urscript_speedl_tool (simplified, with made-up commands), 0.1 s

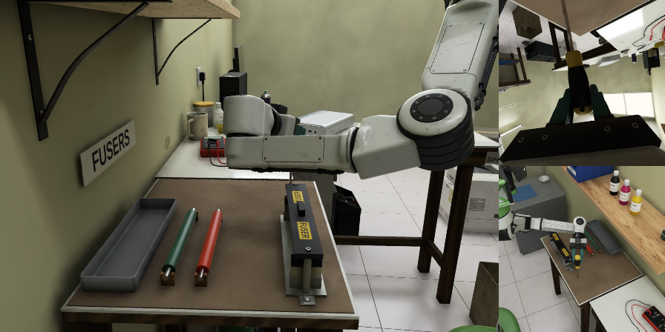R 102 221 947, 50 33 80, -84 -1 53, 33. Base. Camera 398, 0 31 95, 100 0 0

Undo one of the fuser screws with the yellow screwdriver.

speedl(in_tool([0.008, 0.003, -0.006, 0.03, 0.68, -0.06]), a=5)
rq_move(178)
set_base([0.000, 0.000, 0.00])
